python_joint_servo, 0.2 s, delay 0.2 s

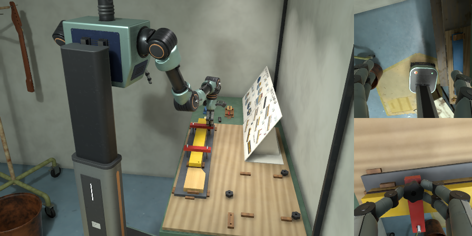R joints 21 9 73 8 -93 166, 530 -309 110, 0 0 -100, -98 -19 0, 25, tips 0 -22 145, 12 21 146, -12 20 147. L joints 38 -7 77 -6 -114 92, 594 181 277, 0 0 -100, 0 -100 0, 126, tips 0 75 145, 12 -74 147, -12 -74 147. Torso joints 890. Base. Camera -1102 -833 936, 83 37 -42, 41 -91 0
right.servo_j([0.361, 0.157, 1.269, 0.146, -1.631, 2.901])
right.gripper.move(0.025)
right.move_thumb(0.000, -0.022, 0.145)
right.move_index(0.012, 0.021, 0.146)
right.move_middle(-0.012, 0.020, 0.147)
left.servo_j([0.661, -0.129, 1.335, -0.111, -1.993, 1.602])
left.gripper.move(0.126)
left.move_thumb(0.000, 0.075, 0.145)
left.move_index(0.012, -0.074, 0.147)
left.move_middle(-0.012, -0.074, 0.147)
torso.move(0.890)
base.move(0.000, 0.000, 0.000)

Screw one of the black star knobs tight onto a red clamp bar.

right.servo_j([0.357, 0.160, 1.309, 0.149, -1.665, 2.903])
right.gripper.move(0.013)
right.move_thumb(0.000, -0.023, 0.145)
right.move_index(0.012, 0.022, 0.146)
right.move_middle(-0.012, 0.021, 0.147)
left.servo_j([0.657, -0.128, 1.342, -0.110, -1.996, 1.601])
